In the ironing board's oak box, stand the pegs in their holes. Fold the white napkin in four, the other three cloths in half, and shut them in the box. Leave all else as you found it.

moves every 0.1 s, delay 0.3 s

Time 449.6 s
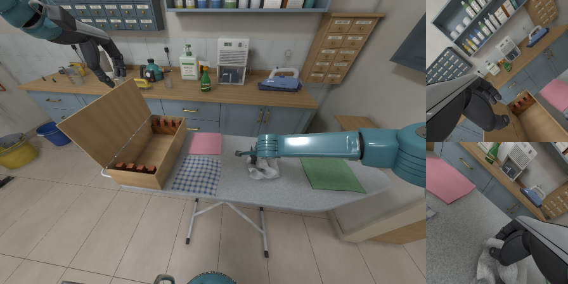C542 R543620350500600501523499597000t516542622i521556624m504558624e594541290 L435529346502598520491520402036t515479624i521428626m504428625e380528280 E506543

R504485498500498500500i499491497
R505484498500498500500
R504483497499498500500m500495498
R504483497499498500500t501512495i499490496
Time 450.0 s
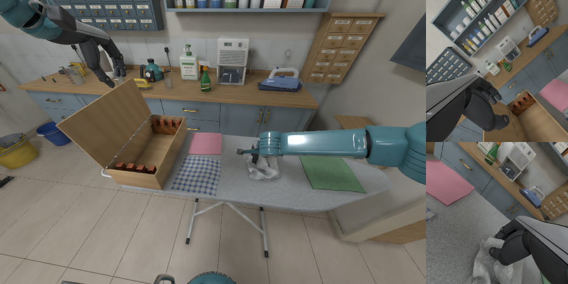C542 R544615350500600501522499598000t516542622i522556624m505558624e596539288 L435529346502598520491520402036t515479624i521428626m504428625e380528280 E506543

R506482496500497500500m500495498
R508483495500496500500e511486492
R509482494500496500500
R510482492500495500500m500495498
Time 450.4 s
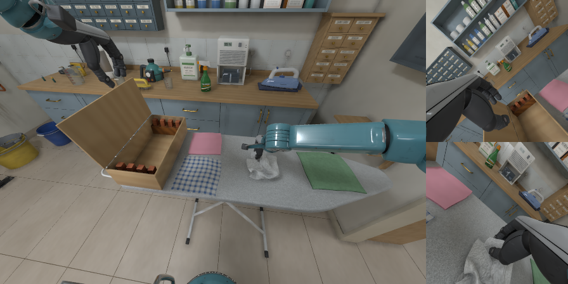C542 R546609349500600500519500598000t516542622i521556624m504557624e599536287 L435529346502598520491520402036t515479624i521428626m504428625e380528280 E506543

R511482491500495500500
R511481492500495500500
R511481492499495500500
R511481492499494500500
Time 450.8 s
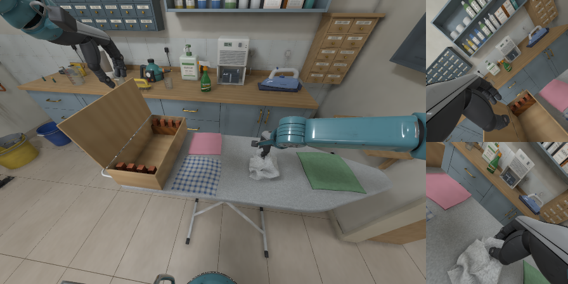C542 R550600345500600501512499599000t516542622i521556624m504557624e606530281 L435529346502598520491520402036t515479624i521428626m504428625e380528280 E506543

R511482492500494500500
R510483492500494500500
R510483492500494500500
R509484492500494500500e511491487
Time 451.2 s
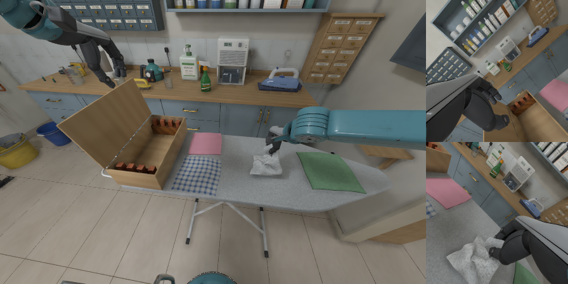C542 R555593342500600500503500600000t516542622i521556624m504557624e613526275 L435529346502598520491520402036t515479624i521428626m504428625e380528280 E506543

R508485492500494500500
R507485492500494500500i499490496
R507486493499494500500t501513495
R507486494499493500500
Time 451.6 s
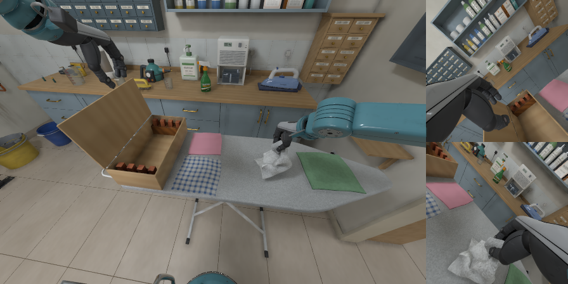C542 R559586339500600501494499600000t516542622i521556624m504557624e617523269 L435529346502598520491520402036t515479624i521428626m504428625e380528280 E506543

R506488494500494500500
R504492495m500495498
R502495498500498500500i500489496
hold
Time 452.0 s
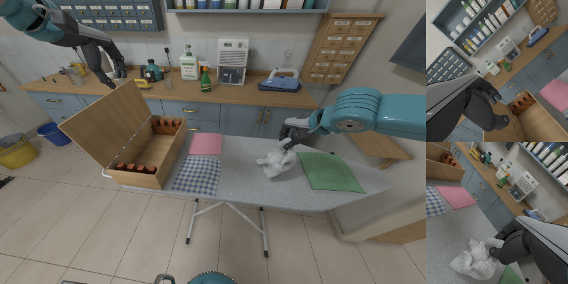C542 R562581336500600500485500599000t516542622i520556624m504556624e621522264 L435530346502598520491520402036t515479624i521428626m504428625e380528280 E506543

hold
hold
hold
hold
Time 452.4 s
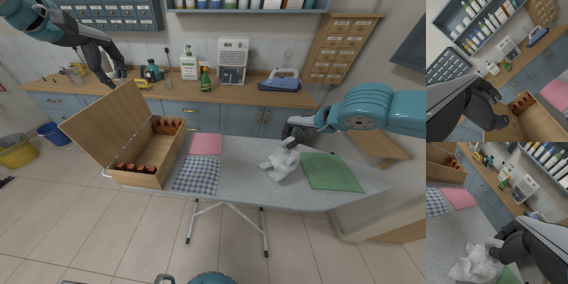C542 R562579335500600500483500599000t516542623i521556624m504555624e622522263 L435530346502598520491520402036t515479624i521428626m504428625e380528280 E506543

hold
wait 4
R500497501500501500500
R500493504
R499487507500502500500
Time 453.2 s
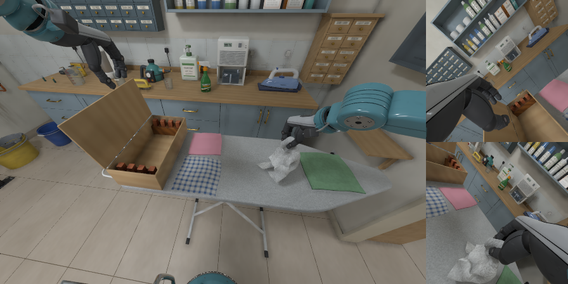C542 R562579335500600500483500599000t516542623i521556624m504555624e622522263 L435530346502598520491520402036t515479624i521428626m504428625e380528280 E506543

R498482510500503500500
R497479511500503500500
R498478512500503500500e490486507
R498478512500504500500
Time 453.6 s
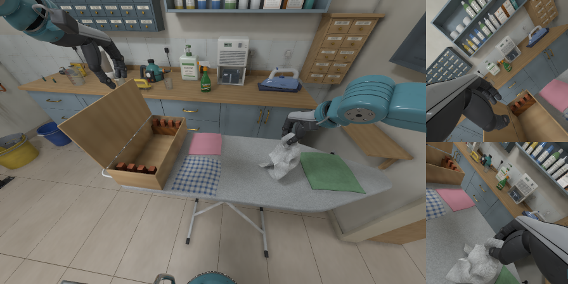C542 R562574338500600500486500599000t516542623i521556624m504555624e620520264 L435530346502598520491520402036t515479624i521428626m504428625e380528280 E506543

R498478513500504500500
R497479513500503500500
R497480513500502499500
R497481513500502499500
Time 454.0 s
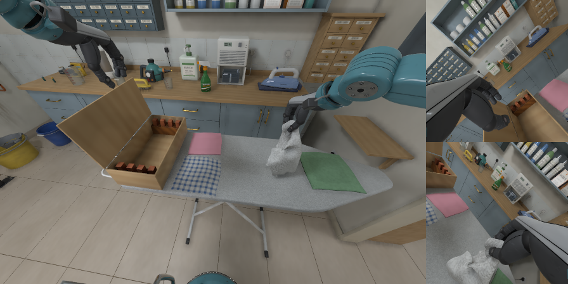C542 R561564343499600500492500600000t516542623i521556624m504555624e616514267 L435529346502598520491520402036t515479624i521428626m504428625e380528280 E506543

R496481514501502500500
R497482514501502500500
R497482514500502500500
R496481514500502500500
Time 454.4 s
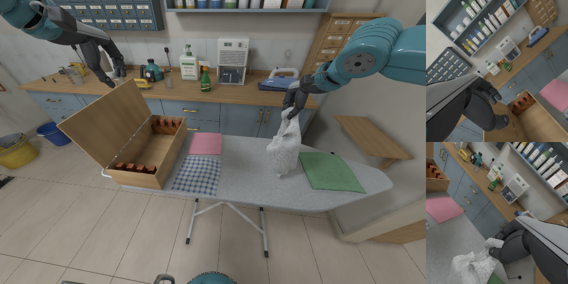C542 R560556349500600500495500600000t516542623i521556624m504555624e611511271 L435529346502598520491520402036t515479624i521428626m504428625e380528280 E506543

R496481514500502500500
R497482514500502500500
R497482514501502500500
R497482514501502500500e484490508
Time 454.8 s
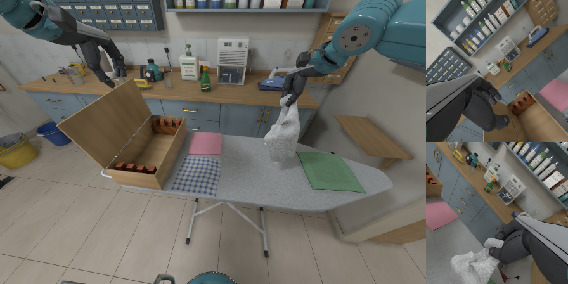C542 R558548355500600500498500600000t516542623i521556624m504555624e606508274 L435529346502598520491520402036t515479624i521428626m504428625e380528280 E506543

R497483513
R497488509500501500500
R499493506500501500500
R500497503
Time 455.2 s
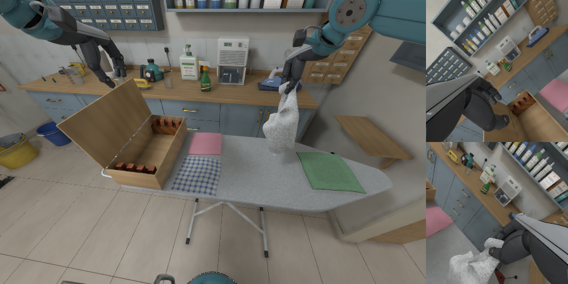C542 R557541360500600500500500600000t516542623i521556624m504555624e600505278 L435529346502598520491520402036t515479624i521428626m504428625e380528280 E506543

hold
hold
R500500500
hold
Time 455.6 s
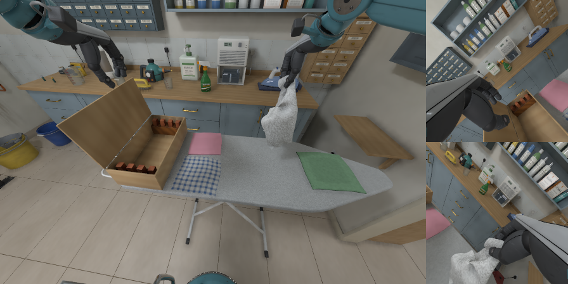C542 R556539362500600500501500600000t516542623i521556624m504555624e598504279 L435529346502598520491520402036t515479624i521428626m504428625e380528280 E506543

hold
hold
hold
hold
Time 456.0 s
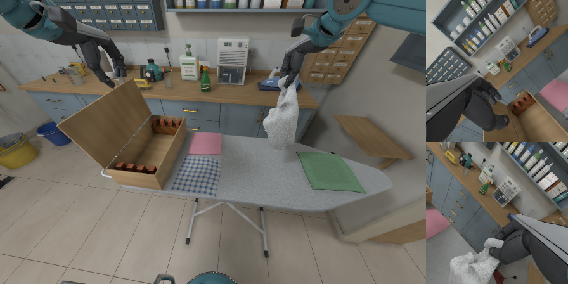C542 R556539362500600500501500600000t516542623i521556624m504555624e598504279 L435529346502598520491520402036t515479624i521428626m504428625e380528280 E506543

hold
hold
hold
hold
